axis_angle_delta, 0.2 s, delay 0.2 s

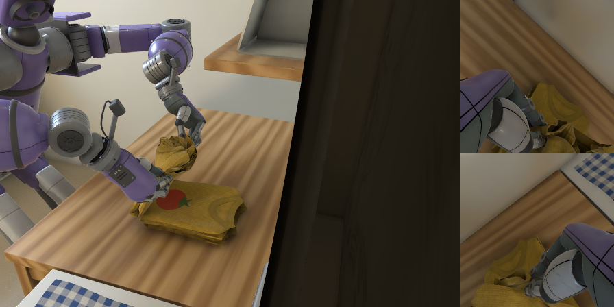R 588 -130 153, 2 86 -52, 76 -35 -55, 0, tips 17 40 125, 22 51 126, 8 50 126, -13 48 122. L 559 27 153, 30 -80 -51, -60 -58 56, 0, tips 10 -37 123, 21 -49 125, 5 -54 127, -12 -48 122. Base. Camera 965 -698 592, -33 81 -49, 92 39 3

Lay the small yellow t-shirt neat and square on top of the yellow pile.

right position: 1.5 0.3 -1.1; rotation: -0.10 0.67 -0.74 7.6; thumb: 0.3 3.9 -2.2; index: -0.3 -2.4 -1.2; middle: -0.3 -1.2 -0.7; ring: 0.0 0.0 0.0
left position: 1.6 0.4 -1.1; rotation: -0.07 0.65 0.75 7.5; gripper: 0.0; thumb: 1.0 -3.6 -1.9; index: -0.4 2.3 -1.2; middle: 0.0 1.4 -0.8; ring: 0.0 0.0 0.0
base: 0.0 0.0 0.0
